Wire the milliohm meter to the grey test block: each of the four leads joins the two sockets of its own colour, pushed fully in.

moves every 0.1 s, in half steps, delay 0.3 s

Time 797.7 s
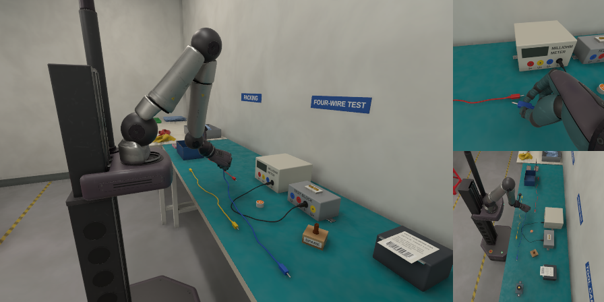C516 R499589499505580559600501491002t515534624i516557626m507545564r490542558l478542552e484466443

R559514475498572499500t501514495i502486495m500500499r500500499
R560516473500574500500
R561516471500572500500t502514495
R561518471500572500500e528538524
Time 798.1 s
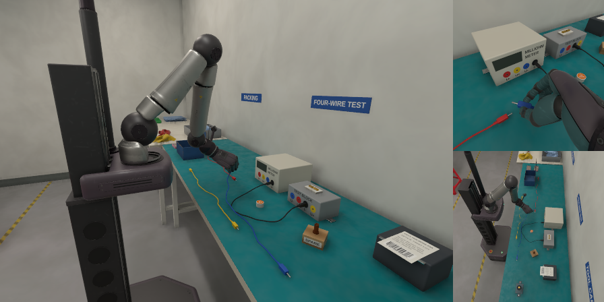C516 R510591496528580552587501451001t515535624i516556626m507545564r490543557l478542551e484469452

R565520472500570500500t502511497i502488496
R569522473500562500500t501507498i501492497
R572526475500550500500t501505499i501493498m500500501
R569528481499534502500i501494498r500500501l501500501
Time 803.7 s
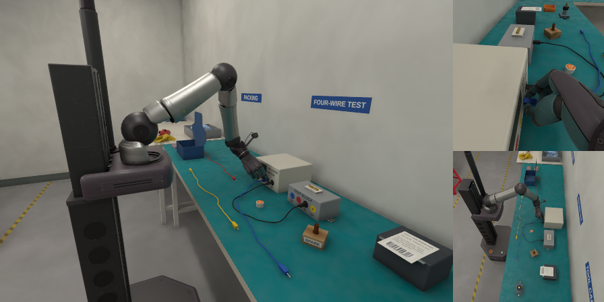C516 R546600493557581513522500402000t510543620i514569627m507545563r489543556l478541551e497489463

R476458439500504500500i501495499m499501506r500500506l501500502
R475460412500508500500t501498501l500501503
R476464385500520500500i500499501m499501504
R476470364500534500500r500500502l500500503
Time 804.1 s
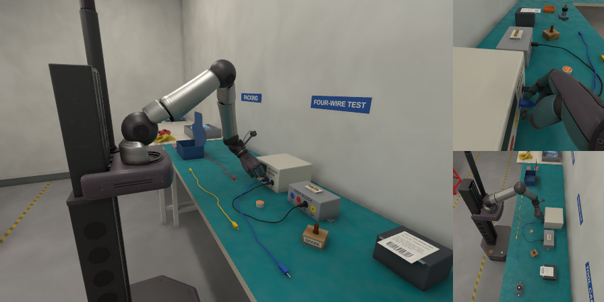C516 R544597491557581513522500403008t514532624i515566625m507543570r490541561l478539555e496486461

R478476352500546500500
R479480345500554500500e492474434
R481486345500560500500l501500501
R484490344499564502500
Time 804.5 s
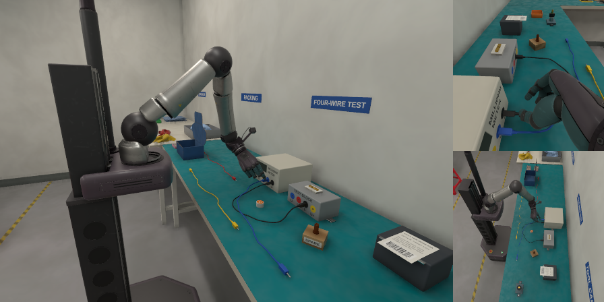C516 R540591474558581508513500401010t514530624i515565625m506543574r490540565l478540558e492477452

R486494345499568502500
R489496344500568500500
R489500344500568500500
R490504342500568500500
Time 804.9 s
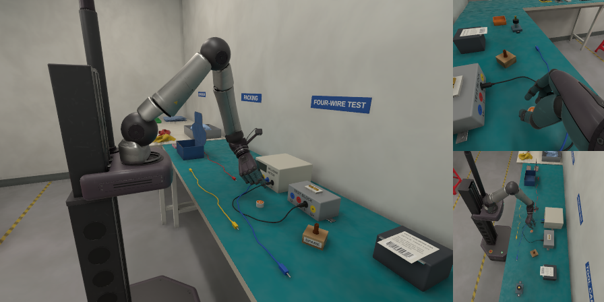C516 R537588446557581488479500402010t514530625i515565626m506543574r490540566l479540559e491473441

R491508343500566500500
R493512344500564500500
R495516345500560500500
R495520350499554502500
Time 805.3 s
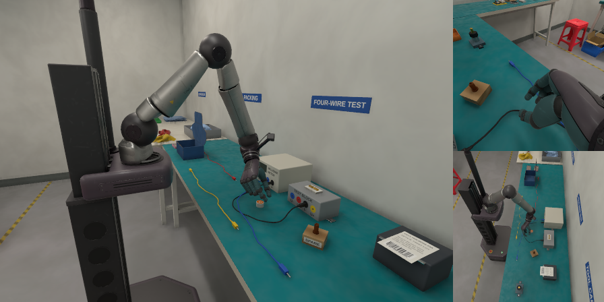C516 R535588419548581467442500418010t514529625i515565626m506543574r490540566l479540559e491473431

R496524364500546500500
R497528383500538500500
R499530409500524500500
R500532436500514500500
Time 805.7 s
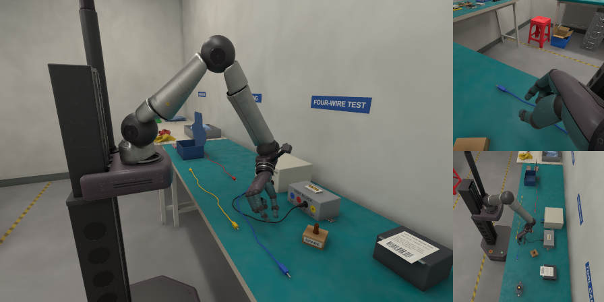C516 R534591392532582452417500444010t514529625i515565626m506543574r490540566l479540559e494477419

R499522463
hold
hold
R498500499
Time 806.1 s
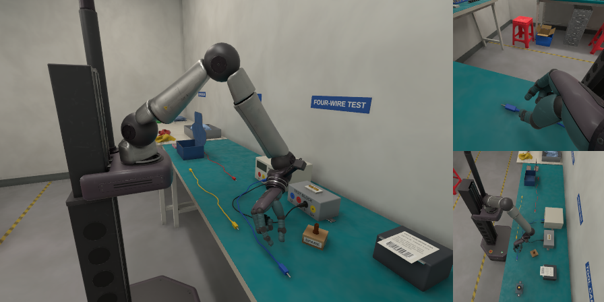C516 R533596375523582447409500460010t514529625i515565626m506543574r490540566l479540559e497484410

hold
hold
R503508490
R507516479498500499500
R511526472498502499500
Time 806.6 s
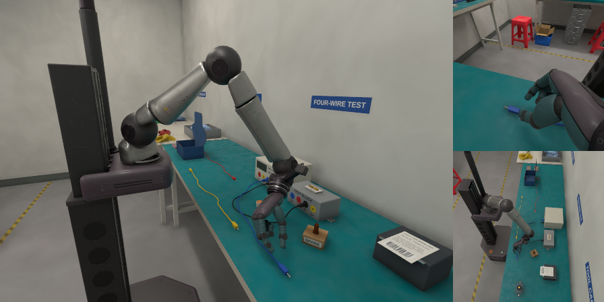C516 R533598372523582447408500460010t514529625i515565626m506543574r490540566l479540559e497485409

R511532472
R508536477
R504534484
R502528492
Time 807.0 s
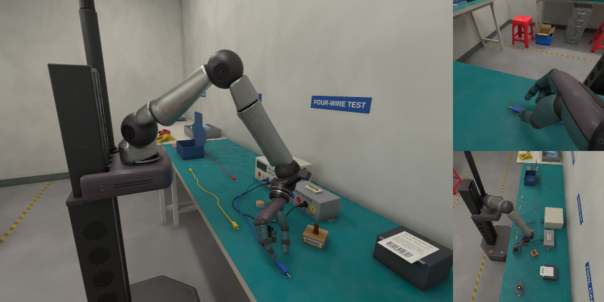C516 R535601369523581446408500461010t514529625i515565626m506543574r490540566l479540559e499488408

R500522496
hold
hold
hold
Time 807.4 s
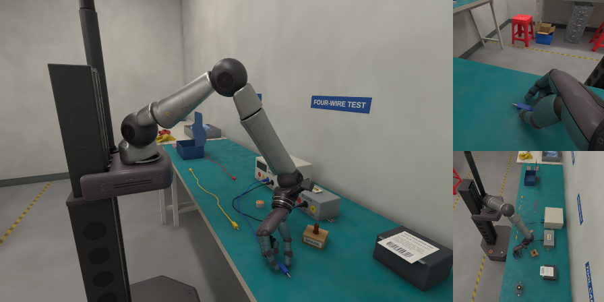C516 R536607366522581446408500461010t514529625i515565626m506543574r490540566l479540559e501493407

Rt500505500i500494500
hold
Rt500506500i500494500
Rt500506500i501494500
Rt500504500i501494500
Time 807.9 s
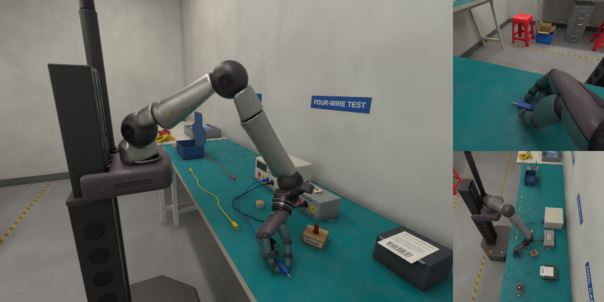C516 R536608366523581446408500461009t515530625i515564626m506543574r490540566l479540559e502494406

Rt500505498i501495498
Rt501512495i502488495m500500498r500500498l500500498
Rt502519492i503483492m501500497r500500497
Rt501513496i501489496l500500497
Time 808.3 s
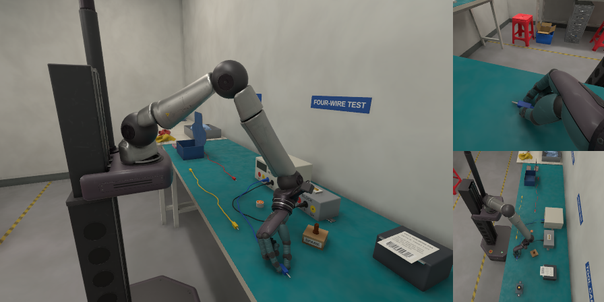C516 R536608366523581446408500461002t515534625i516558627m506544574r490540566l479540559e502494406

R497494501t501510497i501492497m500500497r500500497
R497488501m500500497r500500497l501501498
Rm500500497r500500497l501501498
R500492500m500500497r500500497l501501498
